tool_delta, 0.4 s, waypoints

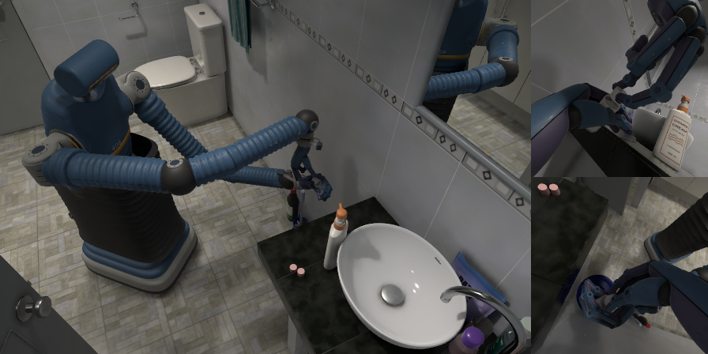R 157 1041 994, 56 82 -13, -82 53 -19, 18, tips 14 26 145, 25 58 142, 6 60 142, -9 32 65. L 175 1083 938, 16 -16 -97, -83 52 -22, 0, tips 15 -37 144, 23 -49 141, 5 -45 141, -10 -46 137. Camera 1867, -2 72 69, 100 3 0

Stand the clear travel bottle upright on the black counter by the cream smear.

R502501502501500596485t502521499i498488496m500488495r500501496 L500500500500500500500t502483497i499509497m501504498r500501500
